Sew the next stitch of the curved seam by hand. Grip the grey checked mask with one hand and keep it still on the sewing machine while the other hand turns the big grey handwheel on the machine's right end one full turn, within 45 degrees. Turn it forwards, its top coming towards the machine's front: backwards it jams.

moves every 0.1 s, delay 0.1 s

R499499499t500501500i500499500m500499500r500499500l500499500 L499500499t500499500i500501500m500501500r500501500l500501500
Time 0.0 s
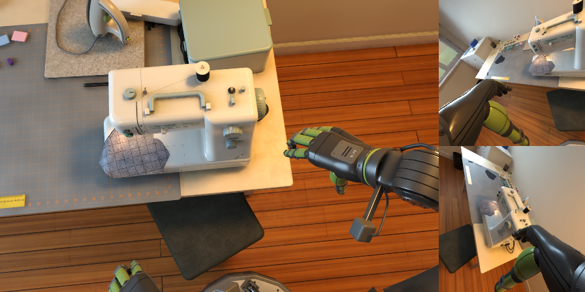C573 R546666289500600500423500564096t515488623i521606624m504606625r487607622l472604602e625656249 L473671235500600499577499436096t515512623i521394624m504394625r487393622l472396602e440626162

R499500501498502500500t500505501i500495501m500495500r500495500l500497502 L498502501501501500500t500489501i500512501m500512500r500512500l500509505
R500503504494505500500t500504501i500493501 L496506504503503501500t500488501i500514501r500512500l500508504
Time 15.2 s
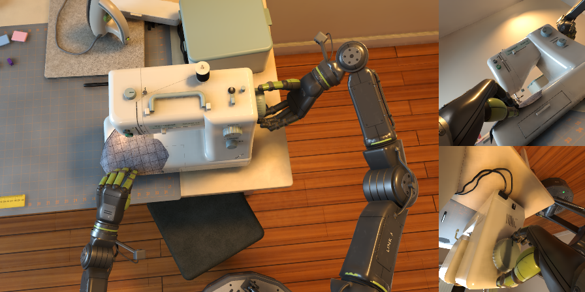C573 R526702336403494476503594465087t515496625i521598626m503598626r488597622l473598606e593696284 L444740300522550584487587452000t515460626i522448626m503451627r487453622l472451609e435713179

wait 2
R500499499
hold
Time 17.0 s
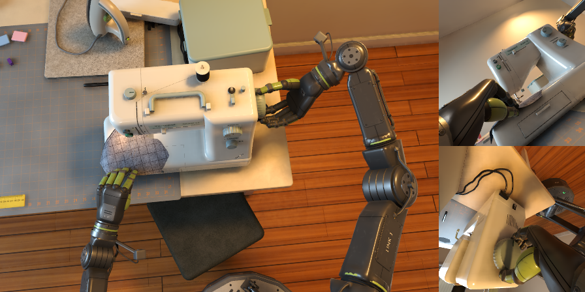C573 R526702336403494475502595468064t515509625i521588625m504588625r488583622l472585609e593695284 L444740300522550584487587452000t515460626i522448626m503451627r487453622l472451609e435713179

R500499497520500501500l500498500
R499499497519500501500t501524497m501491499e519490490
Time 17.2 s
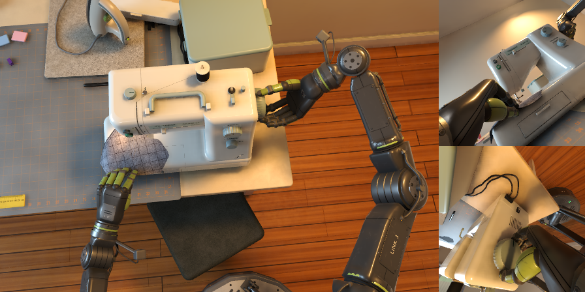C573 R526702336403497475501599485064t516509625i521588625m503587625r488581622l472583609e601690280 L444740300522550584487587452000t515460626i522448626m503451627r487453622l472451609e435713179

R498498497518499501500
R498498498518499502500e504524492
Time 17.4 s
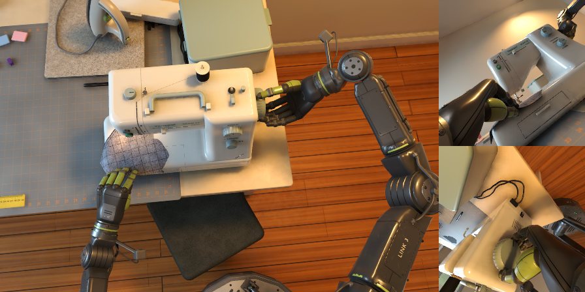C573 R526703336403499475500600496064t516509625i521588625m503587625r488581622l472583609e603690279 L444740300522550584487587452000t515460626i522448626m503450627r487453622l472451609e435713179

R498498497520500502500e500534492
R498498497530500503500
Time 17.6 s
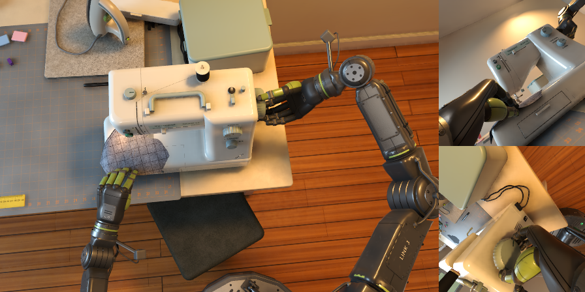C573 R526703336403502474498599513064t516509625i521588625m504587625r488581622l472583609e604698277 L444740300522550584487587452000t515460626i522448626m503451627r487453622l472451609e435713179

R498498497542500503500
R498497496549501504500
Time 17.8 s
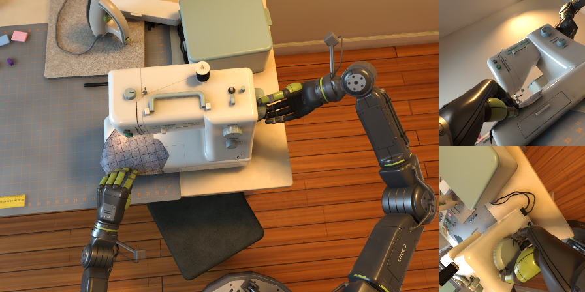C573 R526703336403506475496593537064t516509625i521588625m504587625r488581622l472583609e604707273 L444740300522550584487587452000t515460626i522448626m503451627r487453622l472451609e435713179

R498497496551501505500
R498498496551500505500
